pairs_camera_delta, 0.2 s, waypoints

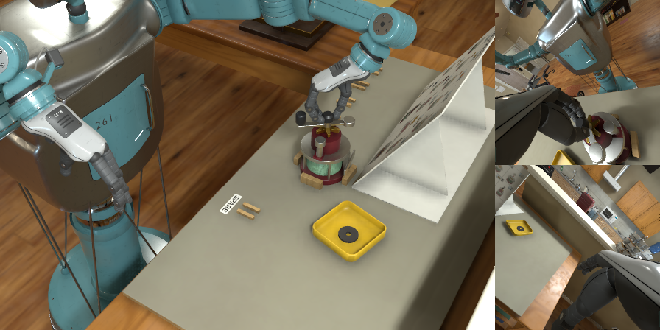R -228 28 902, 3 73 68, 83 36 -42, 96, tips 15 -12 123, 21 106 124, 4 106 125. L 166 -105 1247, 3 73 68, 99 -12 8, 17, tips 15 -31 125, 24 -63 125, 7 -64 126. Base. Camera 944, -3 -73 -68

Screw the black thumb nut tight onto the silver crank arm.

R: position x=+1 y=+0 z=+0 thumb thumb_x=+0 thumb_y=+0 thumb_z=+0 | L: position x=+1 y=+1 z=+1 rotation rx=-0.7 ry=-16.4 rz=-15.4 grip=+1 thumb thumb_x=+0 thumb_y=+1 thumb_z=+0 index index_x=+0 index_y=-1 index_z=+0 middle middle_x=+0 middle_y=-1 middle_z=+0 | base forward=+0 left=+0 turn_left=+0.0
